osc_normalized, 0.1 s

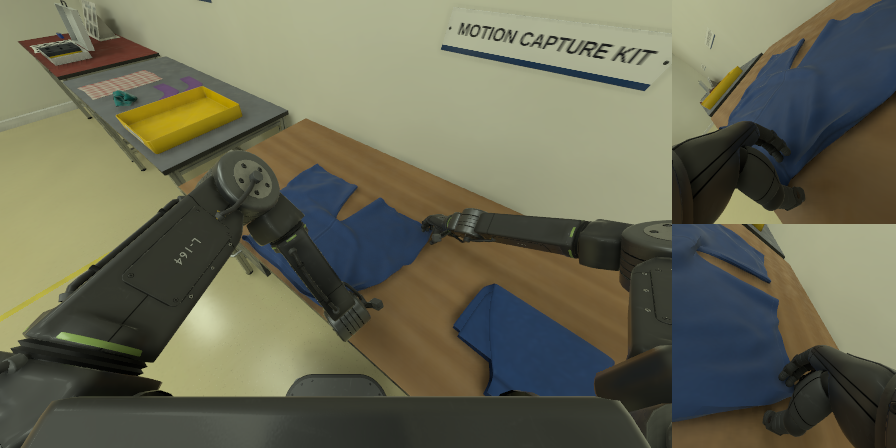R 567 -313 822, 0 0 -100, 98 18 0, 40, tips 13 13 104, 18 66 105, 4 65 105, -10 66 102, -23 67 91. L 352 5 822, 0 1 -100, -92 -39 -1, 40, tips 12 -13 105, 20 -65 106, 5 -65 105, -9 -34 55, -18 -33 50. Base. Head 0 52. Camera 130 -2 1440, 62 0 -79, 0 -100 0

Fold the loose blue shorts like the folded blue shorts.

[0.000, 0.000, 0.000, 0.000, 0.000, 0.000, 0.01, 0.000, 0.000, 0.000, 0.000, 0.000, 0.000, 0.000, 0.000, 0.000, 0.000, 0.000, 0.000, 0.000, 0.000, 0.000, 0.000, 0.000, 0.000, 0.000, 0.000, 0.000, 0.01, 0.000, 0.000, 0.000, 0.000, 0.000, 0.000, 0.000, 0.000, 0.000, 0.000, 0.000, 0.000, 0.000, 0.000, 0.000, 0.000, 0.000, 0.000, 0.000, 0.000]
